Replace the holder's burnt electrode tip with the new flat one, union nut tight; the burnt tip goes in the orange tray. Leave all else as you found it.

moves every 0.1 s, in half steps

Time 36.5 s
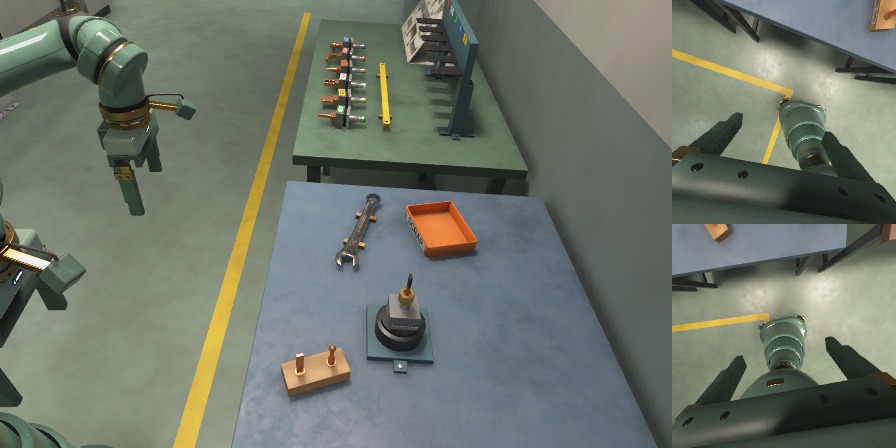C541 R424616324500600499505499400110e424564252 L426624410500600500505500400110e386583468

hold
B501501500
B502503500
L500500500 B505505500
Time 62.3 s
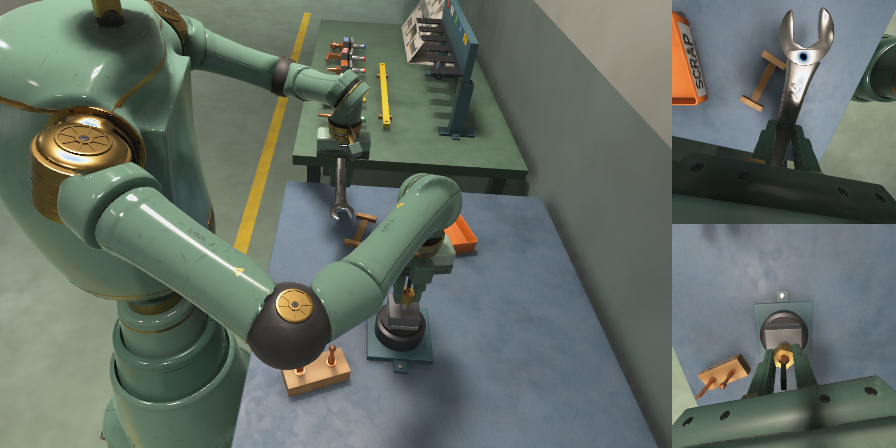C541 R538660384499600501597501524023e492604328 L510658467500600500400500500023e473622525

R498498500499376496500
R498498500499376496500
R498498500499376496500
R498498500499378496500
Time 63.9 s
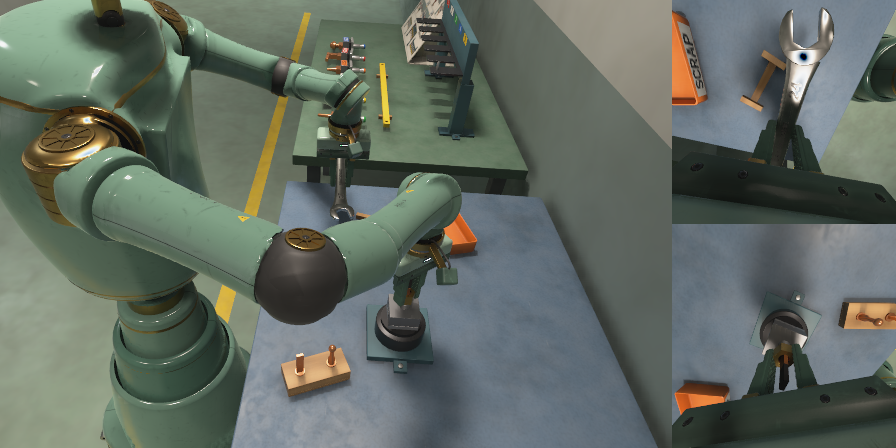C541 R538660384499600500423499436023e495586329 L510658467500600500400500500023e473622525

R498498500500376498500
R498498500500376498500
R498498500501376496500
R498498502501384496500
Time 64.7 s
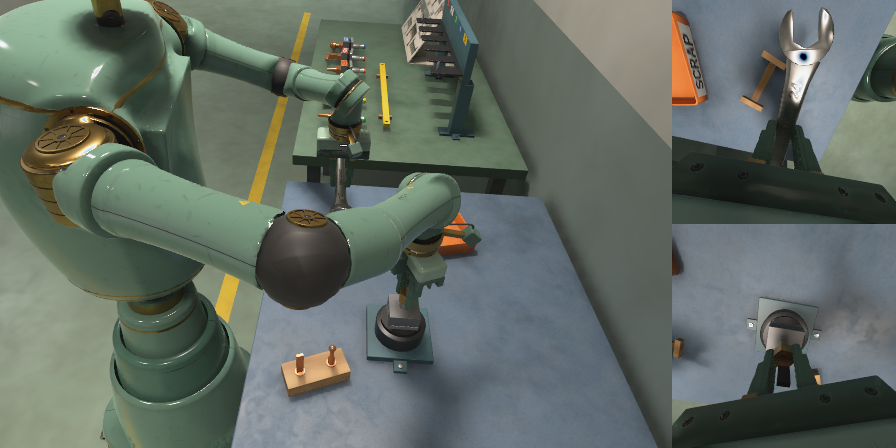C541 R538660384499600500534500406023e495581330 L510658467500600500400500500023e473622525

R498498500500500498513
hold
hold
hold
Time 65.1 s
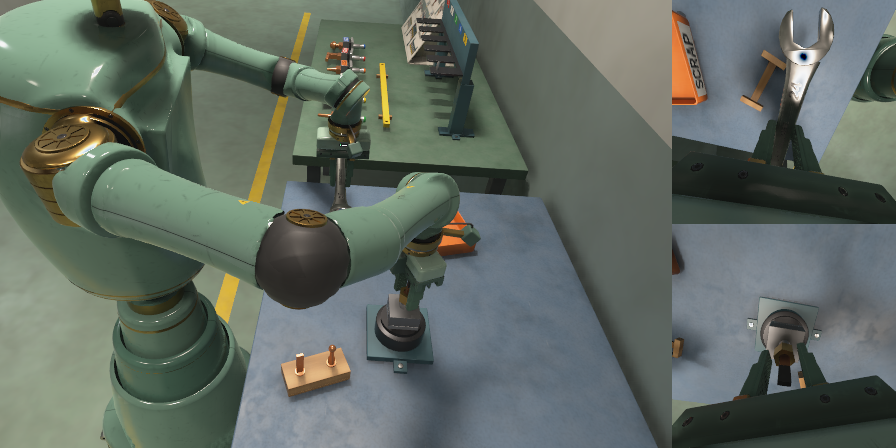C541 R538660384500600500535500406036e495581330 L510658467500600500400500500023e473622525

R500500500502528500500
R500500500502576502500
R500500500500610502500
R500498500500622500500
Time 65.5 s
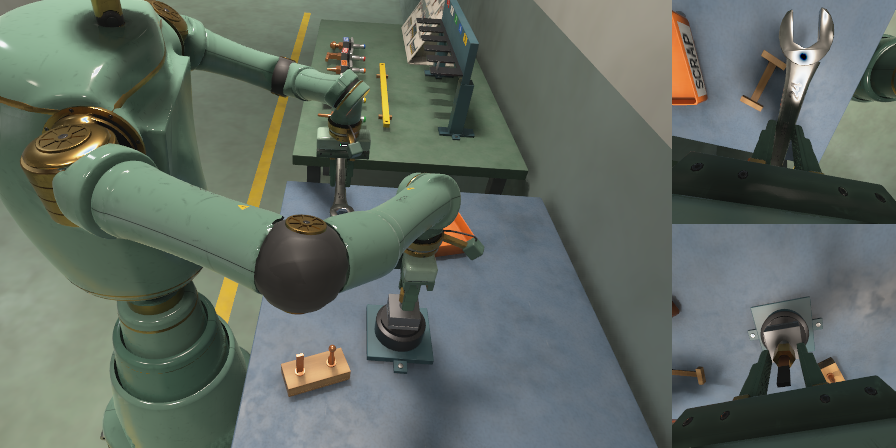C541 R538660384500600500490500401036e495583330 L510658467500600500400500500023e473622525

R498498500500624500500
R498498500502624502500
R498500498502624502500
R500500498500624500500
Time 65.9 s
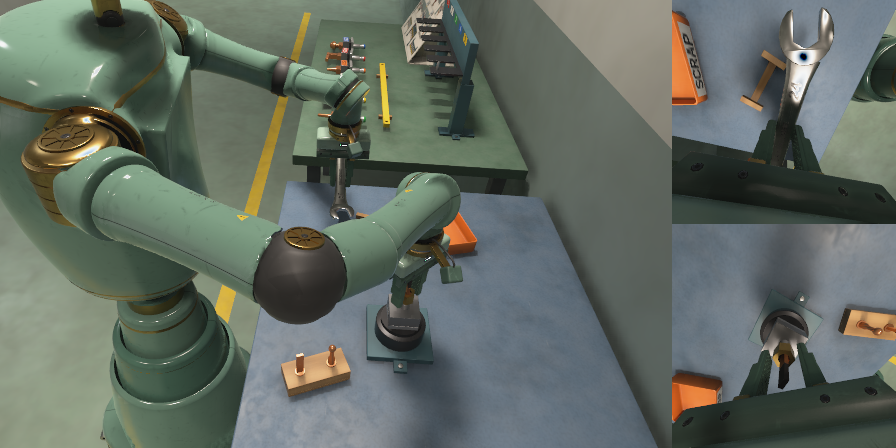C541 R538660384500600500416500446036e495586328 L510658467500600500400500500023e473622525

R498500500500626502500e497524496
R498498500500626502500
R498500500500624502500
R500500500500624500500
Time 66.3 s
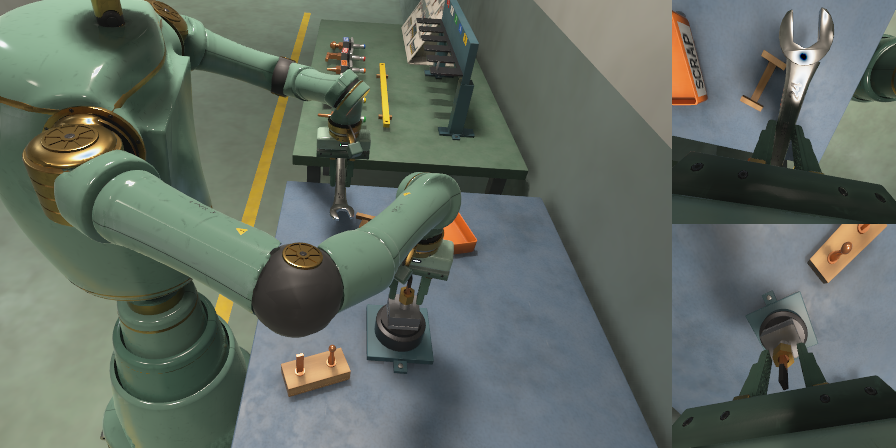C541 R538660384499600500405499533036e494591328 L510658467500600500400500500023e473622525

R500498500500624500500
R498498500500622500500
R498500498500624500500
R498500498500624502500
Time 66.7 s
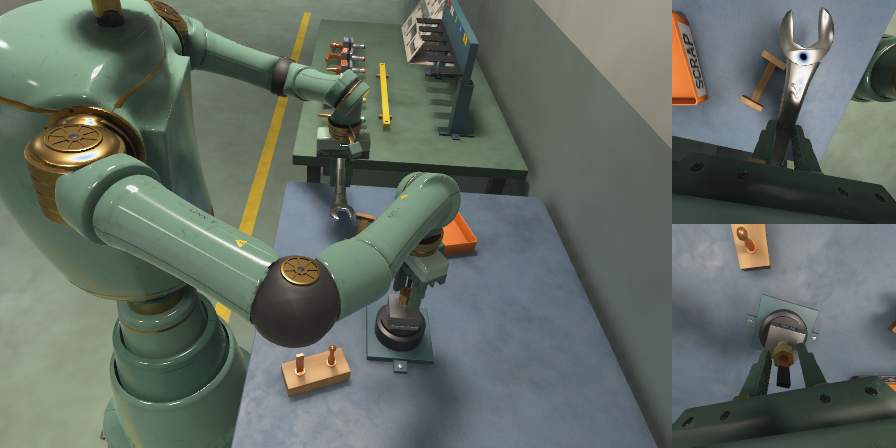C541 R538660384500600500466500594036e494595327 L510658467500600500400500500023e473622525

R498500500502624502500
R500498500500624500500
R500498500500624500500
R498500500500624502500
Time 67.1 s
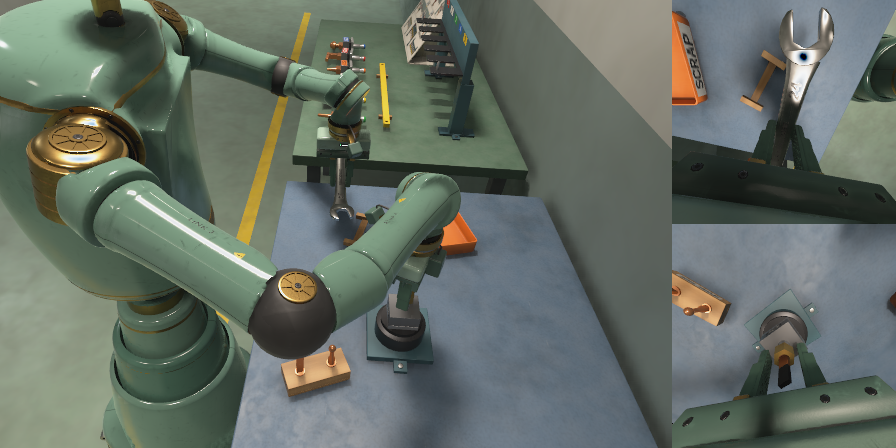C541 R538660384500600500553500585036e493599327 L510658467500600500400500500023e473622525

R498500500500622502500
R500500500500624502500
R500500500500624502500
R498500498500624502500
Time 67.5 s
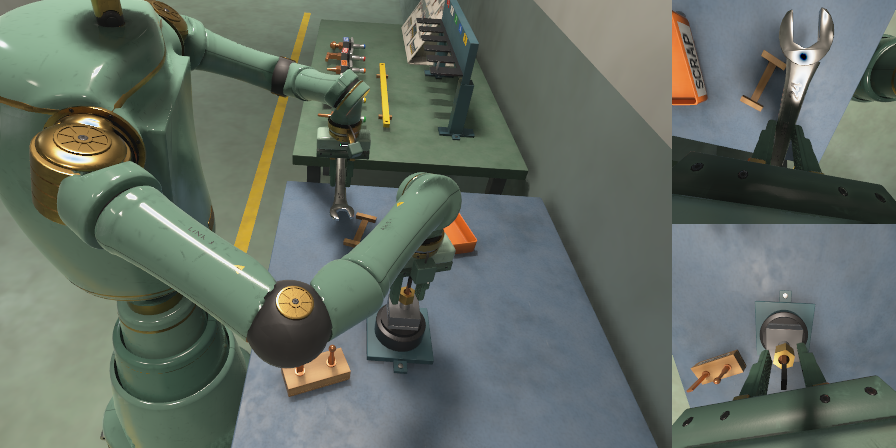C541 R538660384500600500599500512036e492604328 L510658467500600500400500500023e473622525

R498498498500624500500e493534505
R498498500500624500500
R498500500500624502500
R500500500500624502500
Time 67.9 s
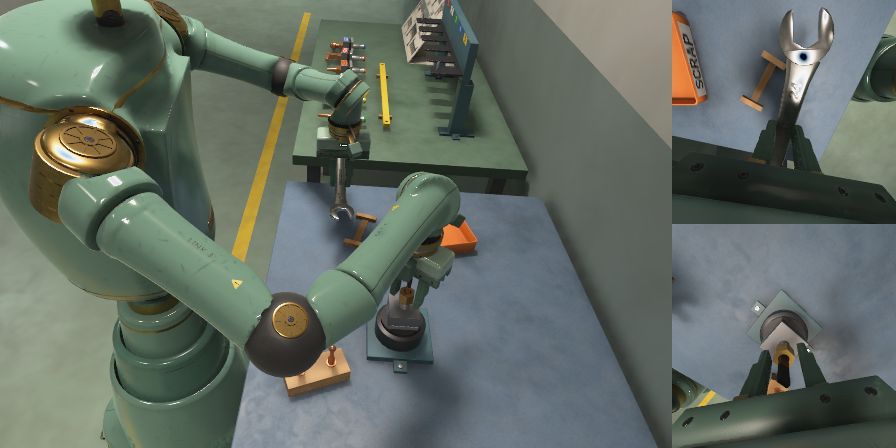C541 R538660384500600500571500430036e491611329 L510658467500600500400500500023e473622525

R498500500500596502464
R498500500500548500500
hold
hold
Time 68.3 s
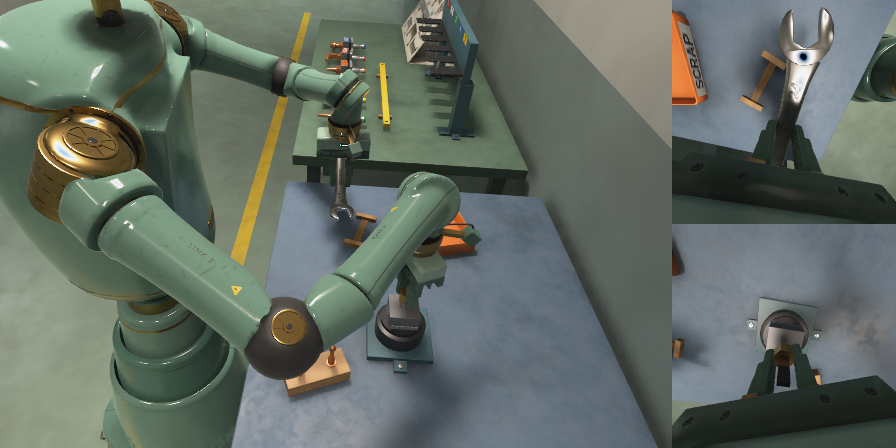C541 R538660384500600500534500406023e490614331 L510658467500600500400500500023e473622525

R498500498500474500500
R498498498500428498500
R498498500500392498500
R498498500500378498500
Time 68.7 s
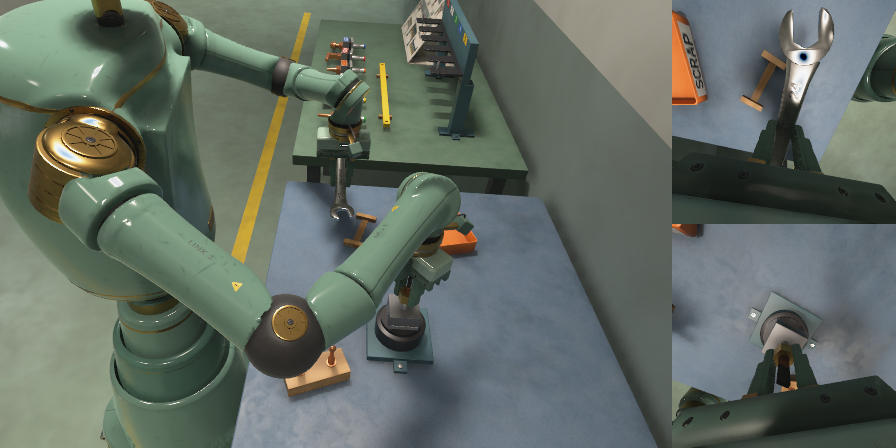C541 R538660384500600500570500429023e491611329 L510658467500600500400500500023e473622525

R498498500500378498500
R498498500500380498500
R498498500500380498500
R498498500500378498500
